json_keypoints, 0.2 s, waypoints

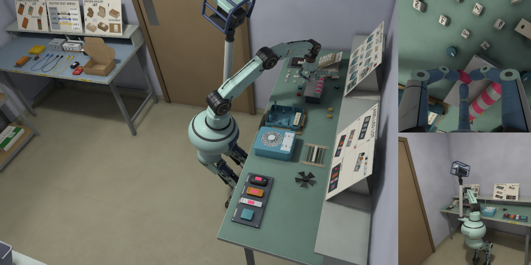R 322 551 92, -6 -1 -100, 99 12 -6, 21, tips 0 -18 131, 17 9 132, -17 8 132. Base. Camera 849 -1249 1569, -47 53 -71, 85 50 -18
{"arm": {"points": [329.8, 551.9, 211.4, 301.9, 548.3, 93.0, 342.8, 553.4, 90.4], "thumb": [0.0, -18.4, 131.4], "index": [17.0, 8.7, 132.1], "middle": [-16.6, 8.1, 132.1]}, "base": [0.0, 0.0, 0.000]}

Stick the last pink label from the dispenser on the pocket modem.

{"arm": {"points": [328.9, 507.4, 223.4, 310.1, 506.9, 104.1, 336.3, 510.3, 102.9], "thumb": [0.0, -18.7, 131.5], "index": [13.8, 8.4, 130.3], "middle": [-13.1, 7.5, 130.9]}, "base": [-0.2, 0.1, 0.000]}
